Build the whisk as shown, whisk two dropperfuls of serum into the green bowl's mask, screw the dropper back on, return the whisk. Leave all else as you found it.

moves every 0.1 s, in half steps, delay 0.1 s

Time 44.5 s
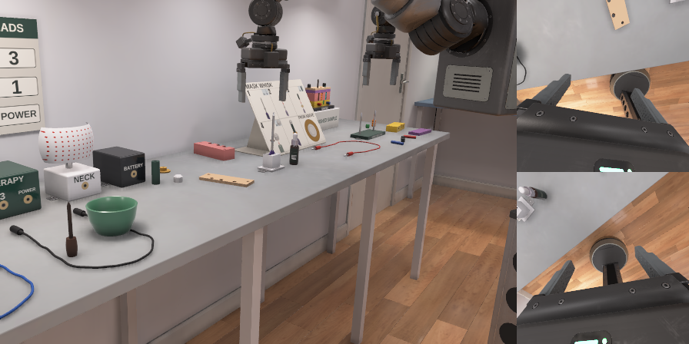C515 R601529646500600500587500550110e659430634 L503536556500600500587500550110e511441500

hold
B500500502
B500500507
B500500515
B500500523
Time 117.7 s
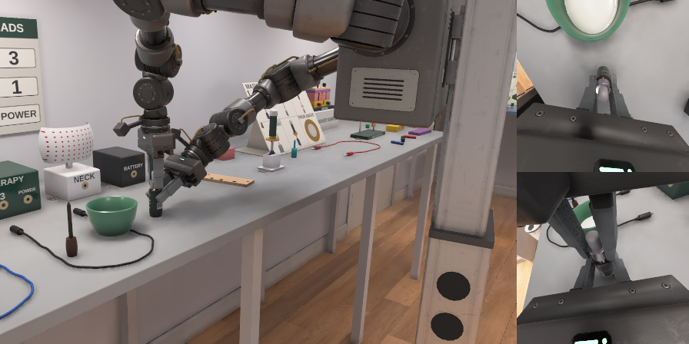C515 R440591518443552437426500567029e518526603 L441583519500600500445500584024e448476470

L498500500500440500500
L500498500500420500500
L500498500500402500500
L500498500500394500500e498520492
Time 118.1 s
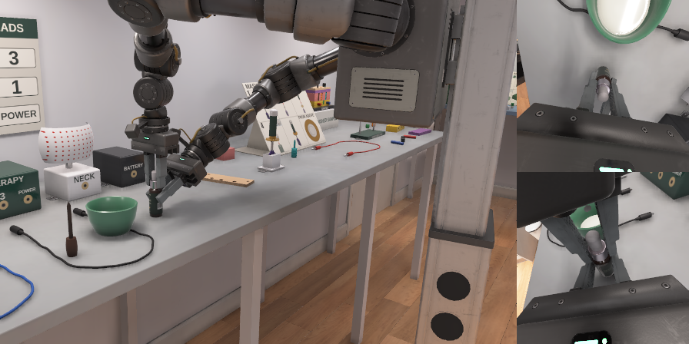C515 R440591517443552437426500567029e518526603 L441583519500600500413500550024e448480468

L500498500500392500500
L500498500500392500500
L500498500500392500500
L500498500500390500500
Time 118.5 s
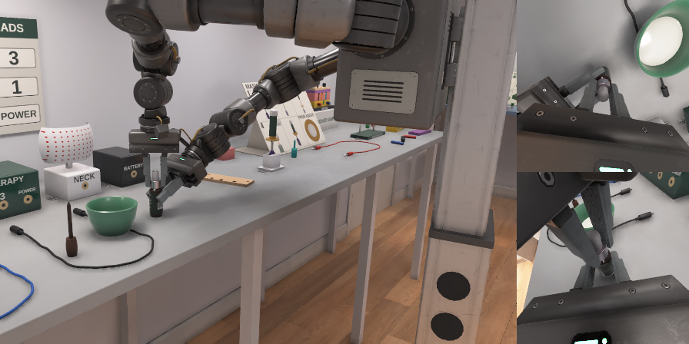C515 R440591518443552437426500567029e518527604 L441583519500600500406500465024e447486465

L502498500500392500500
L502498502500392500500e500518494
L502498502500392500500e498504502
L502498502500392498500e500496502
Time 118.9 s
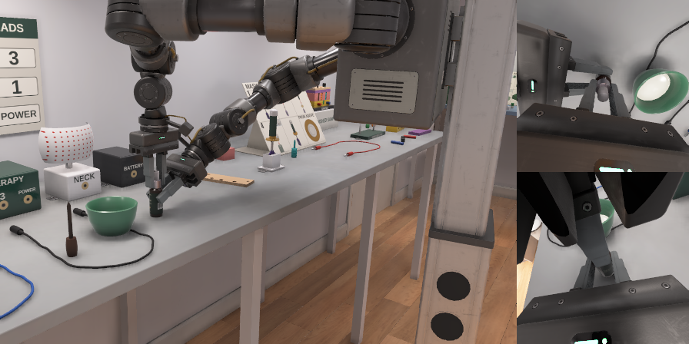C515 R440591518443552437426500567029e518527604 L441583519500600500450500413024e446489464

L502498500500392500500e498496502
L502498502500394500500e502496500
L502498502502392500500e498502498
L502498502502390500500e498498498
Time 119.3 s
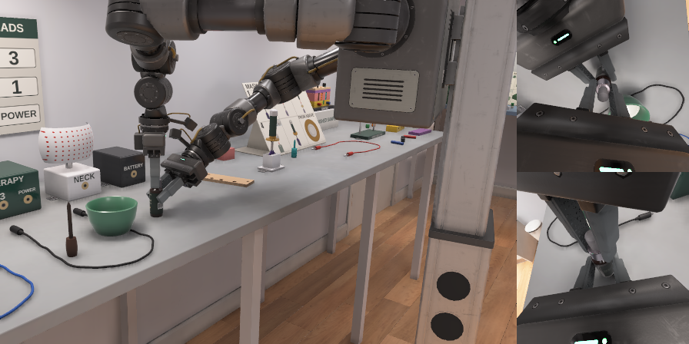C515 R440591518443552437426500567029e518527604 L441583519500600500526500403024e446489464

L502498502500392500500
L502498502500394498500e500498502
L500498504502392500500e498498502
R498502498500500500500 L500498502502392500500e498494500
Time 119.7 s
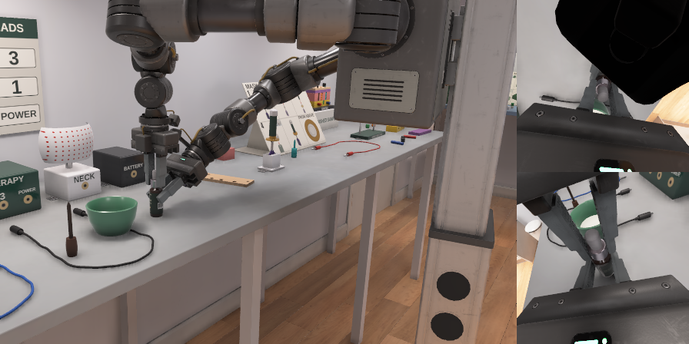C515 R440591518443552437426500567029e518527604 L441583519500600500587500450024e446489464

L502498502502392500500e498500498
Re498504498 L500498502502392500500e500496500
Re500502498 L500498502500392500500e500498502
L500498502500390500500
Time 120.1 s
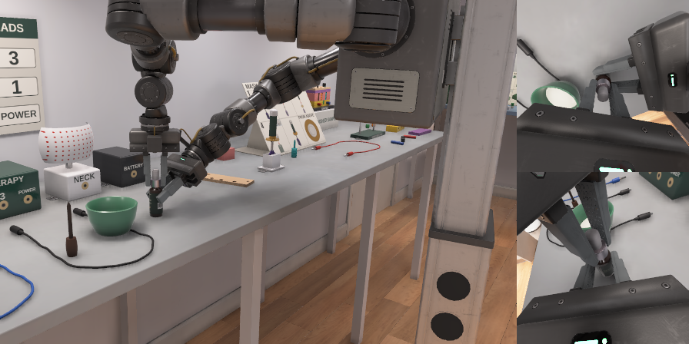C515 R440591518442552437426500567029e518527604 L441583519500600500596500526024e446488464

L500498502502398500518
L500500502502438500500
L498500500502486500500e498494500
L500500502500540500500
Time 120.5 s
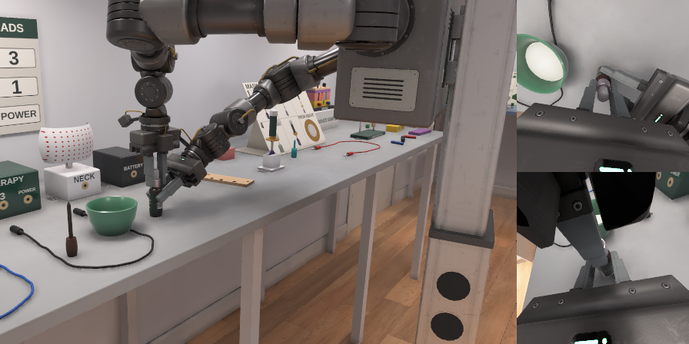C515 R440591518442552437426500567029e518527603 L441582519500600500559500581032e446490464

L500498500500580500500
L500500500500596500500
L500500498500602500500
L500500494500600500500
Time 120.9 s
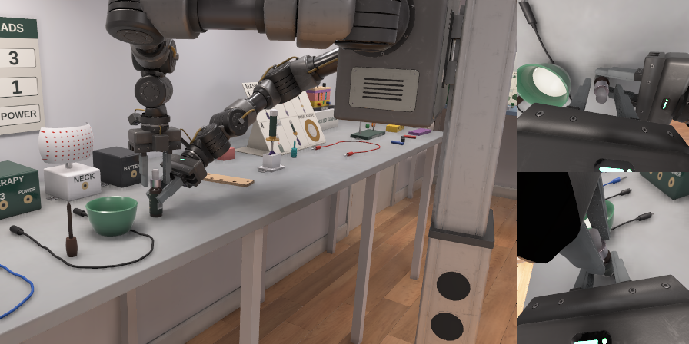C515 R440591517443552437426500567029e518527603 L441582520500600500589500545042e446488465

L502502496500602500500e502476506
L500502500498602500500
L500502500498602500500
L500500500500600500500
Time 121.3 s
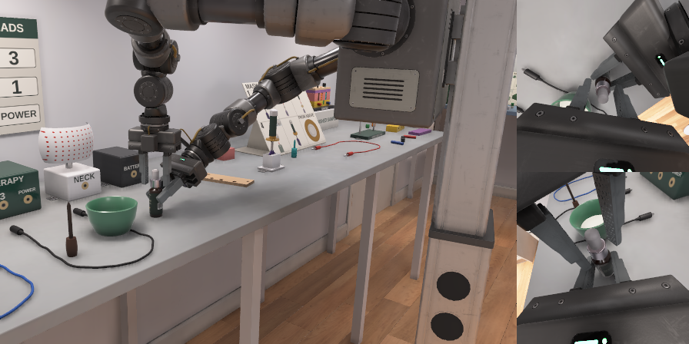C515 R440591517443552437426500567029e518527603 L441583519500600500594500465042e447483467

L500498500500594500460e504474510
L500500500500562500460
L500500500500520500460
L500500500500464500462
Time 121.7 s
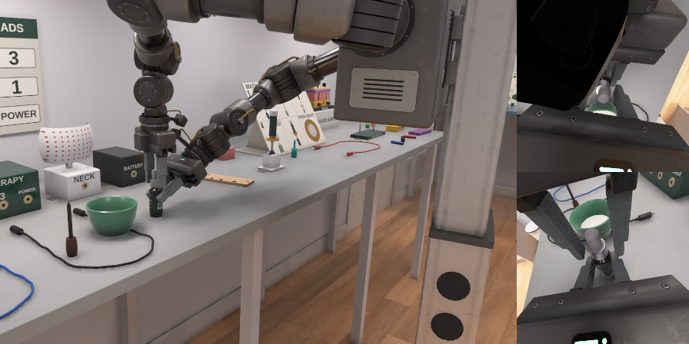C515 R440591517443552437426500567029e518527603 L441582519500600500562500422030e448479468

R500502500 L498500500500420500500
L498500500500402500500
L498500500500398500500e498516494
L500500500500398500500
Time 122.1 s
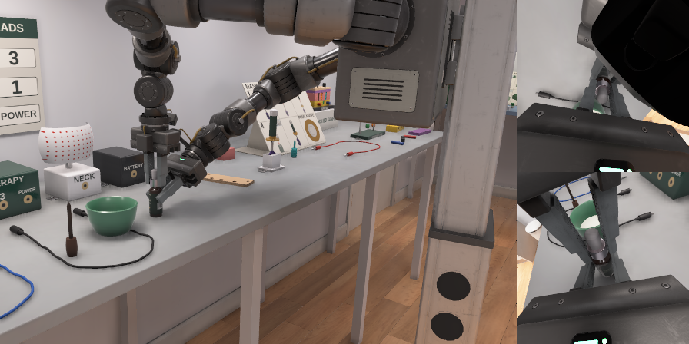C515 R440591518443552437426500567029e518527603 L441582519500600500590500457024e447483466

L500500498500398500500
L500500498500396500500
L500500498500398498500
L500500498500398498500e498518496
